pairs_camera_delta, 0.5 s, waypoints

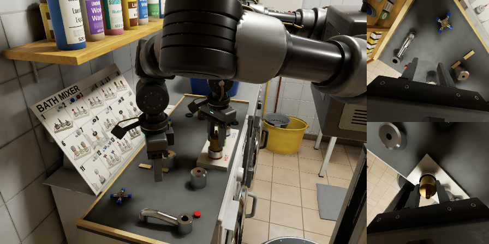R 105 58 880, 1 88 47, -61 -37 70, 37. L -68 122 705, 1 88 47, -20 -46 87, 50. Base. Camera 1407, -1 -88 -47

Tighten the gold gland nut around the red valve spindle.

R: position x=-1 y=+1 z=-1 rotation rx=+0.1 ry=+12.1 rz=+6.4 grip=+15 | L: position x=+0 y=+0 z=+0 | base forward=+0 left=+0 turn_left=+0.0
